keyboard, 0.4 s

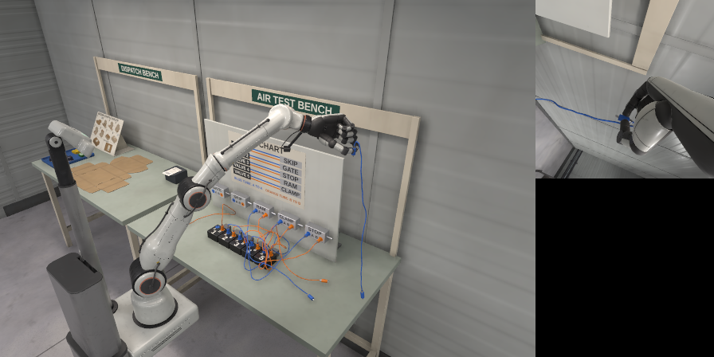R 305 535 1219, 71 38 -60, 64 0 77, 0, tips 22 52 154, 26 80 157, 9 64 89, -15 60 80, -31 59 72. Base. Camera 2063, -1 46 89, 100 2 0

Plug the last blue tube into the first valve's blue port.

-
